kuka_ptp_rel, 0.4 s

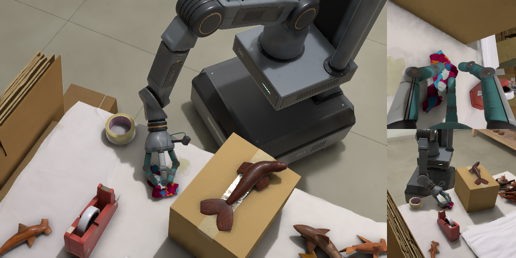R joints -6 63 98 83 60 -113, 624 251 437, 25 80 -55, 91 0 41, 32, tips 0 -24 146, 21 12 147, -20 12 147. Torso joints 147. Camera 906 801 1708, -30 -45 -84, -89 46 7

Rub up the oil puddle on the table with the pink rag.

PTP_REL {A1 -0.07, A2 1.29, A3 -0.62, A4 0.57, A5 0.12, A6 -0.90}
GRIP(30.0)
